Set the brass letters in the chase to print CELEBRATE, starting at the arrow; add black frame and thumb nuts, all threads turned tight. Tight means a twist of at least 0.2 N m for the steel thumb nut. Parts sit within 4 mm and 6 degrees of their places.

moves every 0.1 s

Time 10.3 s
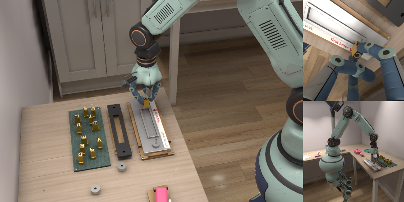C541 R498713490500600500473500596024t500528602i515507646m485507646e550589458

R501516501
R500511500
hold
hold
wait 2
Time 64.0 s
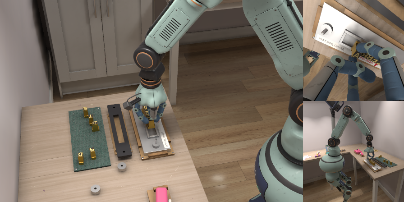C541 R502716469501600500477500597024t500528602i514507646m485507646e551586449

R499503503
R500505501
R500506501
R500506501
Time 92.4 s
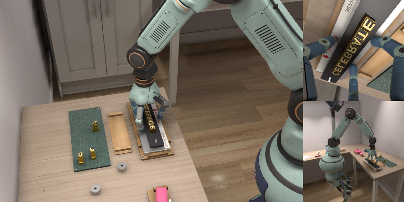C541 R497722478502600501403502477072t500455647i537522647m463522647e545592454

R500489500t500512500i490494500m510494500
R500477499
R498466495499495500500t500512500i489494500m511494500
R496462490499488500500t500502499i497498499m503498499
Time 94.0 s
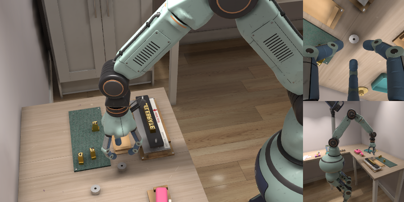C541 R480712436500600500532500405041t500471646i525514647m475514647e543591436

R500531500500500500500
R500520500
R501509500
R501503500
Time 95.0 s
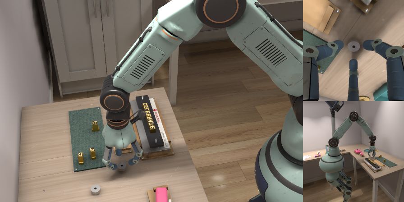C541 R480723436500600500532500405041t500471646i525514647m475514647e537596435

R500514500
R500513500
R500509500
hold
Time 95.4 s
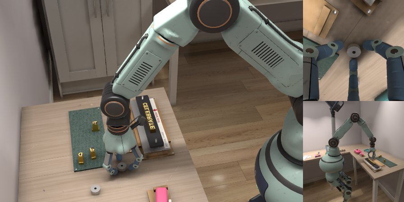C541 R480728436500600500532500405041t500471646i525514647m475514647e535599436

R500501500
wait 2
Rt500511500i490494500m511494500
hold
Rt500511500i489494500m511494500
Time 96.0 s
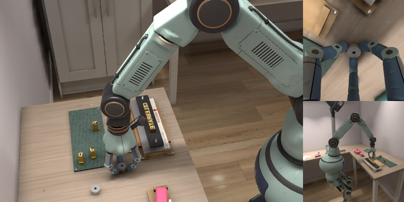C541 R480729436500600500532500405024t500480646i518510647m483510647e534599436

Rt500505500i495497499
Rt500501499m504498498
Rt500505497i491495495m509495495
Rt500509495i486492492m514492491
Rt500511495i485492492m515492492
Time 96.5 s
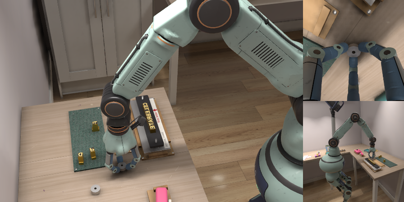C541 R480729436500600500532500405021t500481646i516509647m484508647e534599436

hold
Rm514493493
hold
hold
R500489500
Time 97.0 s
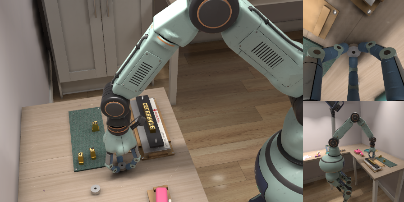C541 R480729436500600500532500405020t500481646i516509647m485508646e534599436

R500477500
R502466501500498500500
R505460503500495500500
R515470511500487500500
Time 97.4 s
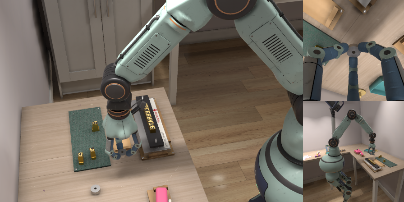C541 R482713437500600500538500407020t500481646i516509647m485508646e542591436

R527486520500477500500
R539495528500467500500
R546498533500462500500
R540500529500467500500
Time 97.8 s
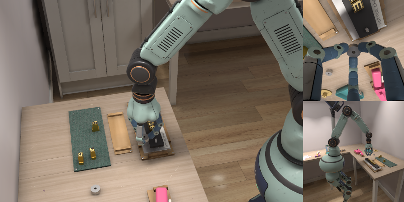C541 R499711450499600500577501436020t500481646i516509647m485508646e553583440

R529502521500475499500
R516507511501485499500
R506510504501494500500
R502507501
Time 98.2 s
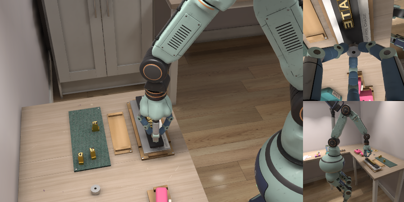C541 R505714454499600500588501452020t500481646i516509647m485508646e556582442

R501502500500500499500
R500500500
hold
hold
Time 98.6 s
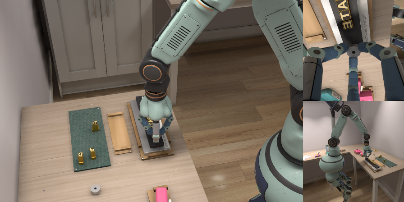C541 R505714454500600500588500452020t500481646i516509647m485508646e555582442

R500500499500497500500
R500501499500494500500
R500502499
R500504500i485493492m514494493
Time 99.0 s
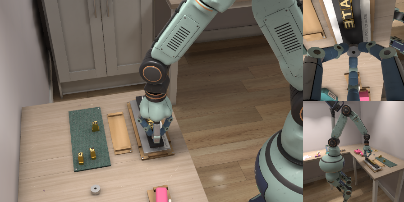C541 R505715454500600500590500457020t500481646i516509647m485508646e555583442

R500506500
R500506500
R500505500
R500505500
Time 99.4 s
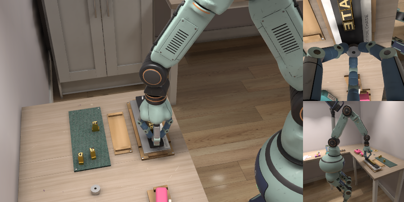C541 R505718454500600500590500456020t500481646i516509647m485508646e553584442

hold
hold
hold
R500500500500515500500t500512495i483491491m517493492
R500500500500531500500t500515493i479488487m521490488
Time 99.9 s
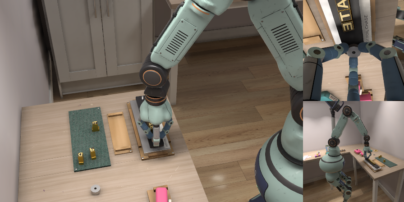C541 R505718454500600500586500449020t500481646i516508646m485509647e553584443

R500501500500544500500t500516492i478488486m521489487
R500501500500553500500i477489486
R500500500500558500500m520488487
R499500500500559500500i477491487
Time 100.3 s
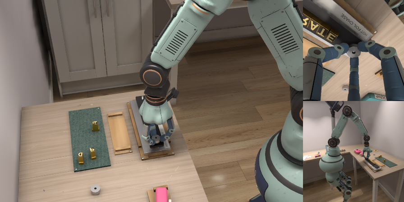C541 R505718454500600500526500403020t500482646i517507646m486510646e553584443

R499500500500558500500i476492487m519486488
R499500500500558499500
R499500500500558499500
R499500500500558500500
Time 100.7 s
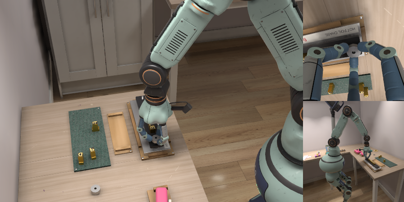C541 R505718454500600500451500413020t500482646i517507646m486509646e552584443

R499500500501559500500
R499500500500559500500
R499500500500558500500
R499500501500558500500
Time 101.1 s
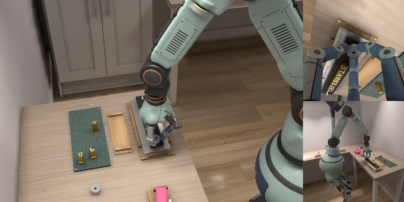C541 R505718454500600500400500494020t500482646i516507646m485509646e553584443

R499501501500558500500i476493487
R499500501500558500500
R499500501500558500500
R499501501500558500500
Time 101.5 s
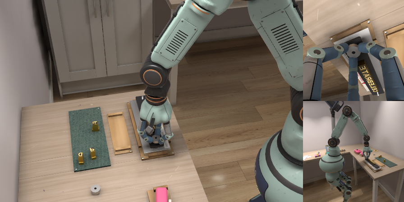C541 R505718454500600500433500574020t500482646i515509646m484507646e553584443

R500500500500558500500
R500500500500558500500i479489487m522491488
R500500501500559500500
R500500501500559499500
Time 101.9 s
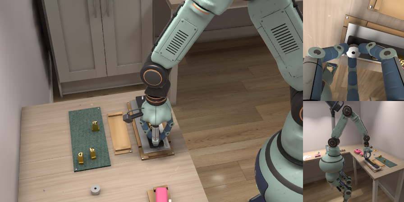C541 R505718454500600500515500599020t500482646i515510646m484507646e553584443

R500500500501558499500
R500500500501559500500
R500500500500559500500
R500500500500557500500i479488487m523491487
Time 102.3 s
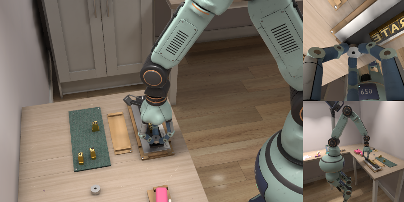C541 R505718454500600500580500560020t500482646i515510646m484507646e553584443

R500500500501547500500
R500500500500535500500
R500500500500520500500
hold
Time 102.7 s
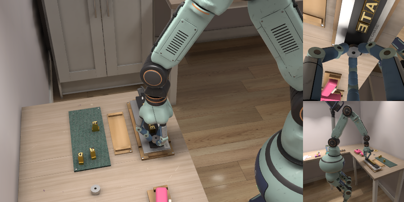C541 R505718454500600500600500501020t500482646i515509646m484508646e553584443

hold
hold
R500501500500498500500t500508497i489494495m512495495
R500500500500495500500t500501500i499500500m501500500
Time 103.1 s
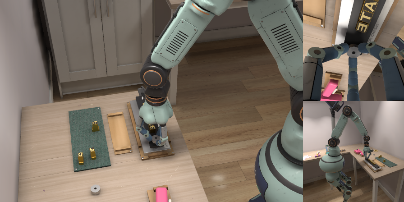C541 R505718454500600500600500500020t500482646i515509646m484508647e553584443

R500500500500485500500t500498500i502501500m498501500
R500501500500472500500t500496500i503502500m497502500
R500501501500458500500
R500500501500448500500t500498500
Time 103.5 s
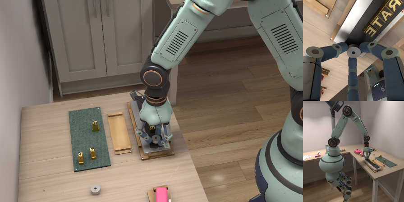C541 R505718454500600500595500530026t500479646i518511647m481509647e552584443

R499500500500443500500
R499500500499442500500i502500500m498502500
R500500500499442500500t500499501
R500499500500442501500
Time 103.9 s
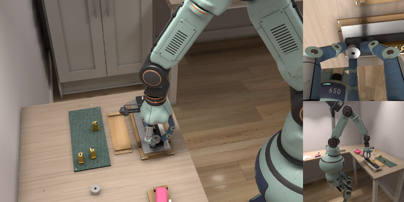C541 R505718454500600500528500596030t500477646i520512647m479511647e552584443

R500499500500442501500t500499500
R500500500500442500500
R500500500500441500500
R500500500500441500500
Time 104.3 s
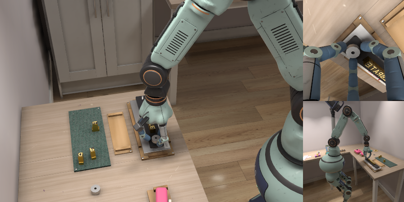C541 R505718454500600500443500582031t500477646i520512647m479511647e553584443

R500500500500442500500
R500500500500443500500
R500500500500441500500
R500500500500441500500
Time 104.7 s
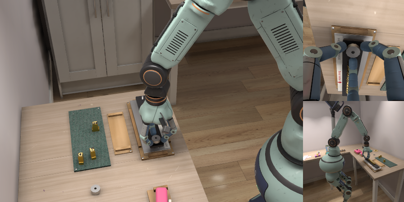C541 R505718454500600500400500509031t500476646i520512647m479511647e553584443

R500500500500441500500
R500500500500442500500
R500500500500442500500
R500500500500442500500
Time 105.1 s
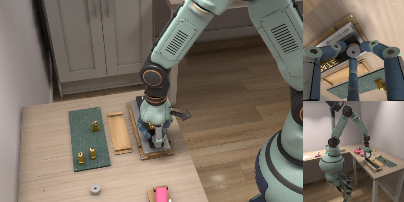C541 R505718454500600500431500427031t500476646i520512647m479511647e553584443

R500500500500442500500
R500500500500441500500
R500499500500442500500
R500499500500442500500
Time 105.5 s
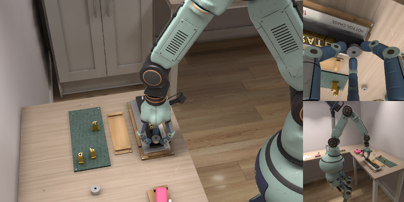C541 R505718454500600500513500401031t500476646i520512647m479511647e553584443

R500500500500442500500
R500500500500443500500
R500500500500452500500
R500500500500464500500
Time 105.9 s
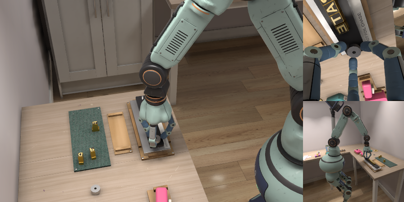C541 R505718454500600500581500442031t500476646i520512647m479511647e553584443

R500500500500481500500
hold
R500500500500499500500
hold
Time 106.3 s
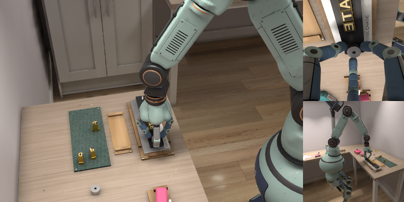C541 R505718454500600501590500457031t500476646i520512647m479511647e553584443

hold
Rt500504500i496497500m506498499
R500500500500502500500
R500500500500503500500i496497500m505498500
R500500500500505500500t500504500i499500500m501500500
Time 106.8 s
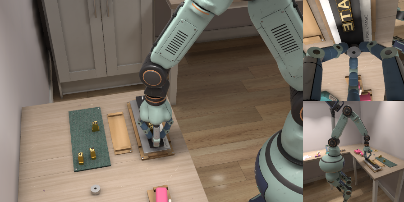C541 R505718454500600501589500455025t500480646i518510647m482510647e553584443

R500500500500516500500t500504501m499500500
R500500500500530500500t500504500m500500499
R501500500500543500500t500504498i490495496m509494496
R501500500500553500500t500511494i482490491m517490492
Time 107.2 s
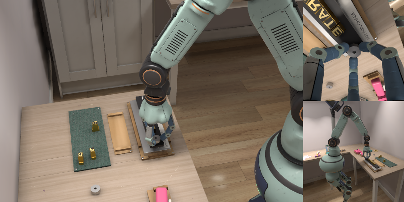C541 R505718454500600500554500416022t500482647i517509647m484509646e553584443

R501500500500557500500t500516491i476487486m522487487
R501500500500559500500t500516491i478488487m521489488
R501500500500559500500
R501500500500559499500i479488487
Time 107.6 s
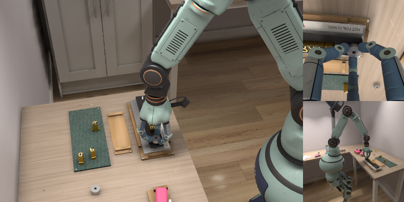C541 R505718454500600500479500402019t500483646i516509647m484508646e553584443

R501500500500557499500i479487487m521491488
R500500500500557500500
R500500499500558500500
R500500499500558500500
